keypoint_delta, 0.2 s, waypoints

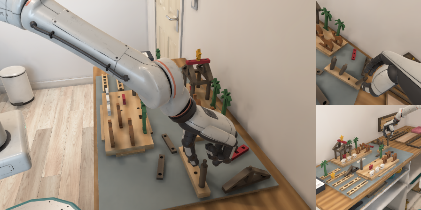R 123 484 480, 0 100 0, 98 0 22, 35, tips 21 39 177, 34 95 178, 9 95 178, -14 57 93, -31 56 84. Base. Camera 630, -1 54 84, 100 1 0

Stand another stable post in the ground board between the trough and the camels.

R499538501515499501490499496t500506500i500493500m500492500r500501500l501501499
